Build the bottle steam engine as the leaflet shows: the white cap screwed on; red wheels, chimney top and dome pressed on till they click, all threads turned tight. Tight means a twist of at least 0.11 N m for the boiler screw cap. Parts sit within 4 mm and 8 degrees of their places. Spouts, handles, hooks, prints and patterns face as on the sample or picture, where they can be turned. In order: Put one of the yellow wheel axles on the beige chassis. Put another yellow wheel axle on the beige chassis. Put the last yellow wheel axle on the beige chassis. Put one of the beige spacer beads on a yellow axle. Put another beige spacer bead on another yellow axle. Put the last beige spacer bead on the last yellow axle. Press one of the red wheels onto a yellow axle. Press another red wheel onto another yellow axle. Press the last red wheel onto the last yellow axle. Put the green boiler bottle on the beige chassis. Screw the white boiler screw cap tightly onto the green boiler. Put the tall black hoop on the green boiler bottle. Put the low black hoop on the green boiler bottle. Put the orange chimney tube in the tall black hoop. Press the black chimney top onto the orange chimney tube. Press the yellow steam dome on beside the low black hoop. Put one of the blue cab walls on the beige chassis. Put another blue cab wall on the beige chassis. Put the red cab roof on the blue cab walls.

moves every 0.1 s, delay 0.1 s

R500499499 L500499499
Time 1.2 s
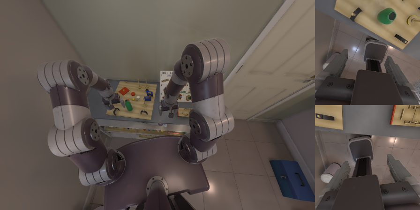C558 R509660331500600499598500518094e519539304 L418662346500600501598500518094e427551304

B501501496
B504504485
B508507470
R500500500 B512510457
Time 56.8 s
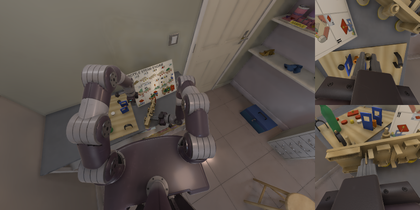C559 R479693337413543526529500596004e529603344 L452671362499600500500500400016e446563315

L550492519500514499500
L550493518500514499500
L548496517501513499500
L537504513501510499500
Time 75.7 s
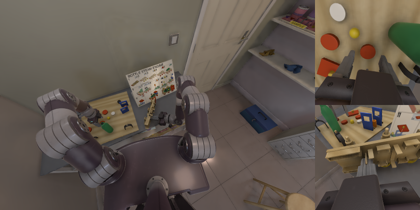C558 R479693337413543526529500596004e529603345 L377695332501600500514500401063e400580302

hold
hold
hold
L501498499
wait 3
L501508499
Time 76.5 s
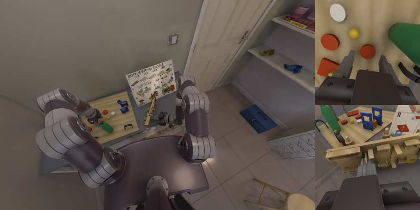C559 R479693337413543526529500596004e529603345 L377695332500600500514500401063e401580302

L502517499
L501519499
L501516499
L501509499
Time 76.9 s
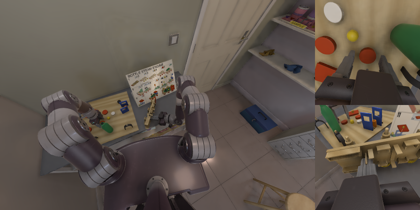C559 R479693337414543526529500596004e529603344 L378701332501600500514500401063e400585303

hold
hold
L500499499501500501460
L500499499501500500460
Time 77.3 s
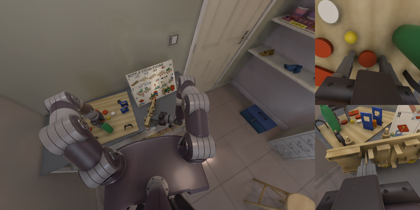C559 R479693337413543526529500596004e529603345 L378703332501600500514500401063e399587304

L501499499500500500460
L501499500500500500490
L501499500500500500490
L500499499500500500490
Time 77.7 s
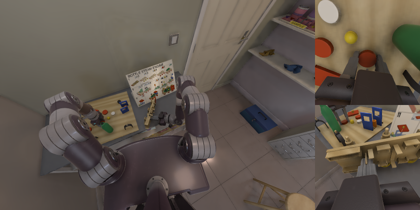C559 R479693337413543526529500596004e529603345 L378703332500600500514500401043e399587304

hold
hold
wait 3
L501486499
L501472500
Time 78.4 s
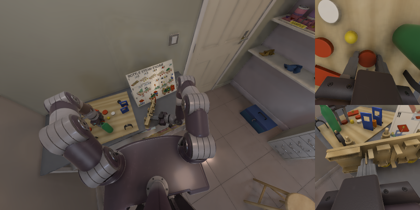C559 R479693337413543526529500596004e529603344 L378703332500600500514500401043e400585303

L503460501500502500500
L507453502500504500500
L513450504500504500500
L520454507499504499500
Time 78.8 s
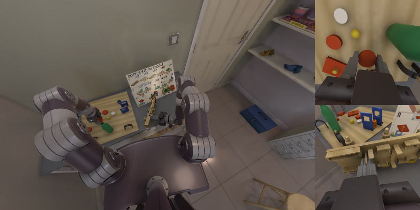C559 R479693337413543526529500596004e529603345 L379688333500600501511501401043e403574300

L531464511499504499500
L539474515500505499500
L545485517500505499500
L548493518500505499500
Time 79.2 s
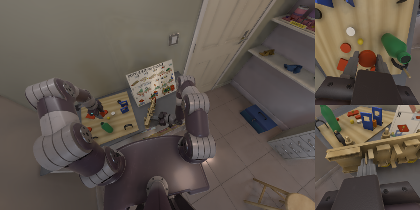C558 R479693337413543526529500596004e529603345 L391672337500600501504501400043e413562298

L549497519500505499500
L550497519501505499500
L549497519501505499500
L549497519501505499500
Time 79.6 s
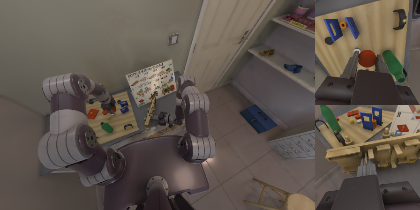C559 R479693337413543526529500596004e529603344 L415670346500600501496501400043e428561302

L549497519500505499500
L549497519500505499500
L549497519501505499500
L549498518501505499500
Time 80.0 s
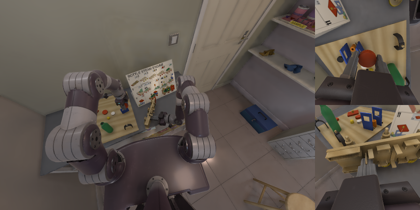C559 R479693337413543526529500596004e529603344 L436669355500600501488501401043e439562306

L549498518501505499500
L549497519501505499500
L549497519500505499500
L549498519500505499500
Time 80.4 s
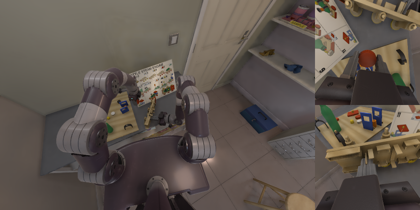C559 R479693337413543526529500596004e529603344 L455668362501600501482501402043e447565310

L548499519501504499500
L545502517501503499500
L534509512501503499500
L520514507
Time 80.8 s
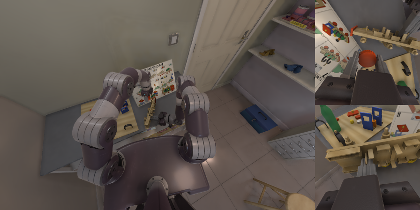C559 R479693337413543526529500596004e528603344 L475667370501600501476501403043e458572314

L509510503
hold
hold
hold
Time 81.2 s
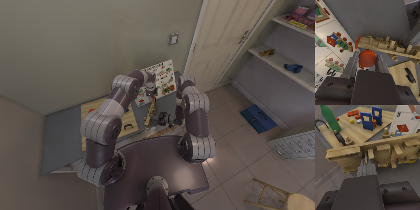C559 R479693337413543526529500596004e528603344 L481672372502600502474502403043e461577316

hold
hold
L499499499
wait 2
L499500498
L499502498499500500500
L499504498
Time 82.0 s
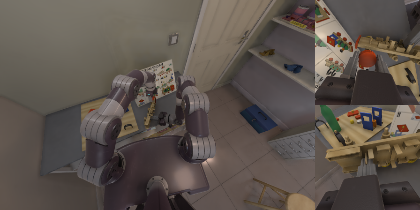C559 R479693337413543526529500596004e528603344 L481672372502600502474502403043e461577316

L499504498
L499505498
L499505499
L500504499
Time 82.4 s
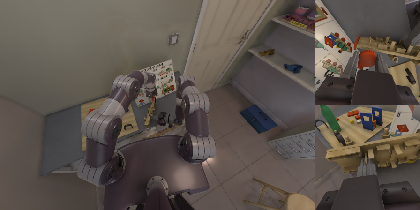C559 R479693337413543526529500596004e528603344 L480674372502600501474501403043e461579317

L500504499
L500504499
L499504499
L499504499
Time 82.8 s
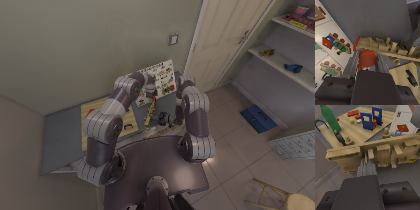C559 R479693337413543526529500596004e528603344 L481676372502600501474501403043e461580318

L499505498
L499506498
L500508499
L500509499
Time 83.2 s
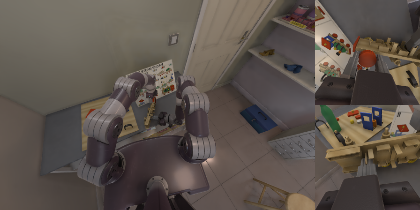C558 R479693337413543526529500596004e528603345 L481677372502600501474501403043e461581318

L499509499500500500500
hold
hold
L499504499
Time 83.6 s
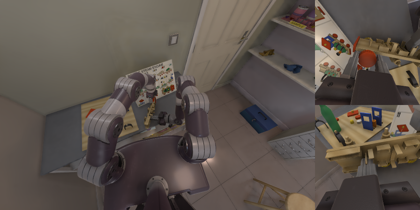C558 R479693338413543526529500596004e528603345 L481677373502600501474501403043e461581319

L499500499500500500514
L499499499
hold
hold
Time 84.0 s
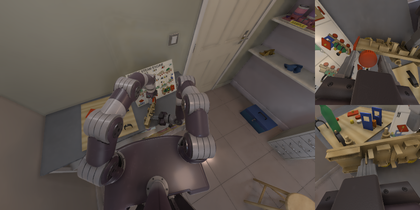C559 R479693337413543526529500596004e528603344 L481677372501600500474501403057e461581318

L500496498
L500487499
L499479499
L496485498
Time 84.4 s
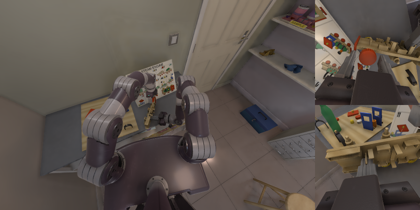C559 R479693337413543526529500596004e528603344 L481674372501600501474501403057e461579317

L489496497500498500500
L472501495500491500500
L455500493500485500505
L446501490500481500500
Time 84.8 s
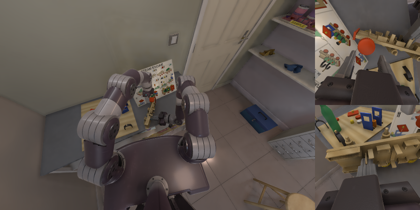C559 R479693337413543526529500596004e528603344 L469672371502600501486501401062e454574316

L445502490500478500500
L445502491499476501500
L445502491499475501500
L446502491500475501500
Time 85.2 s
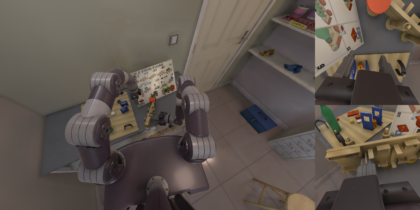C559 R479693337413543526529500596004e529603344 L448673368502600501517500401062e445571315

L445503490500474501500
L445503491499473501500
L445502491499472501500
L445502491500472501500
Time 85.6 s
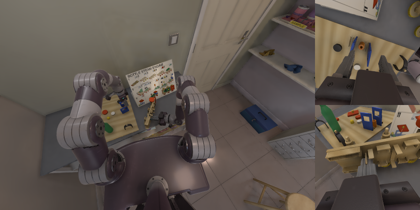C559 R479693337413543526529500596004e529603344 L424675364501600500554500416062e432570314

L445502491500473501500
L445502491500474501500
L446503491500474501500
L446507492499474501500
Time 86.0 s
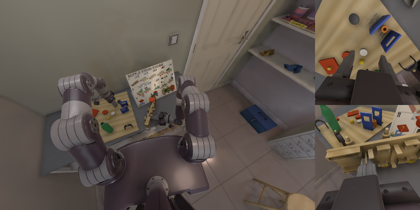C559 R479693337413543526529500596004e529603344 L397676361501600501586499448062e415573312

L448513492499476501500
L456525493500477501500
L467535494500479501500
L482536496500484501500
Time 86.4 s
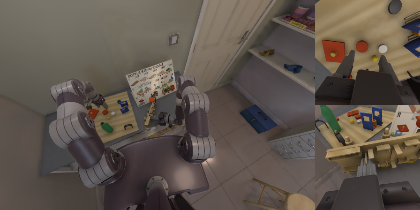C559 R479693337414543526529500596004e529603344 L380684358501600500597499477062e406580312

L493529499500489502500
L499516500501494501500
L501505499
hold
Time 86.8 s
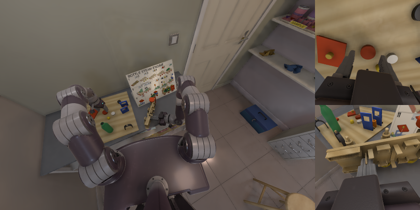C559 R479693337413543526529500596004e529603344 L376695358501600500600499491062e402590314

hold
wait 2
L502499500
L502498500
hold
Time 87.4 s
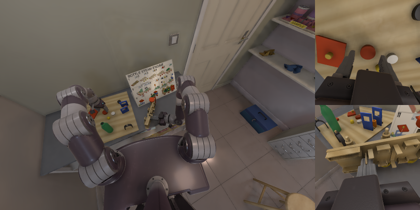C559 R479693337413543526529500596004e529603344 L376695358501600501600500491062e402590314

hold
hold
L501508499
L501517499
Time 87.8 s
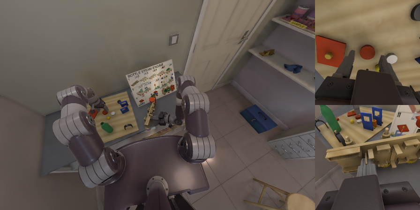C559 R479693337413543526529500596004e529603344 L376695358500600501600500491062e402590314

L501519499500500501500
L501515499
L501509499
hold
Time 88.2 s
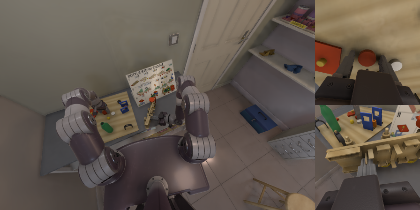C559 R479693337413543526529500596004e529603344 L377703358500600500600500491062e402597315

hold
L501498499500500500460
L501499499500500500460
L500499499500500500460
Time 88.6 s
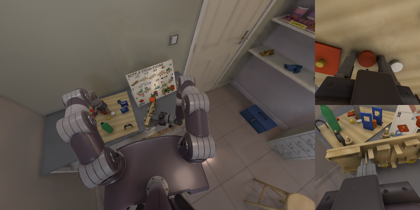C559 R479693337413543526529500596004e529603344 L377703358500600500600500491044e402597315

L500499499500500500490
L501499499500500500490
L501499499500500500490
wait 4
L501486499500503500500
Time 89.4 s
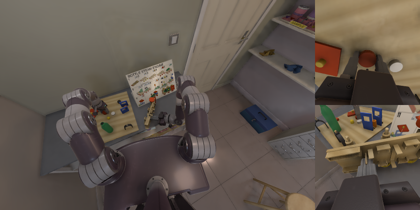C559 R479693337413543526529500596004e529603344 L377703358500600500600500491043e402597315

L502472499500506500500
L509460499500511500500
L519456499500516500500
L532461498500520500500
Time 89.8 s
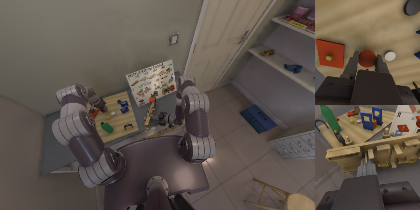C559 R479693337413543526529500596004e529603344 L379691358499600501598501478043e404588314

L542470497499523499500
L548480496499524499500
L552486497500525499500
L554490497500526499500
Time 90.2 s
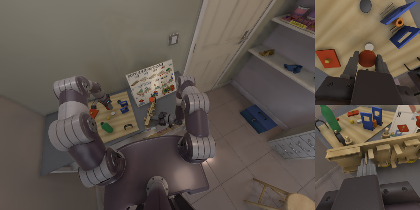C559 R479693337413543526529500596004e529603344 L400679357499600501582501443043e417572311

L553491496500526499500
L553491496500526500500
L553491496500527500500
L553491496499527499500
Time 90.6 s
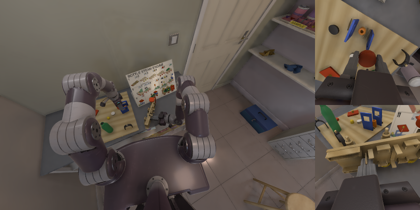C559 R479693337413543526529500596004e529603344 L423675355499600501553502415043e430566310

L554490497499527499500
L553490497500526499500
L553491497500526499500
L553491497500525499500
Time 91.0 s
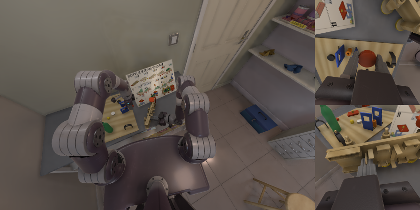C559 R479693337413543526529500596004e529603344 L443672354499600501521501402043e440563308

L553492496500523499500
L553493496500522499500
L550495497500520499500
L537503498500516499500
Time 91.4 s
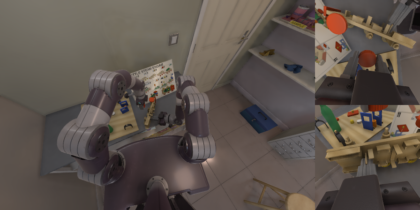C559 R479693337413543526529500596004e528603345 L469669353499600501483501401043e455562306

L524511498500511499500
L511509498
hold
L499500499501501500500
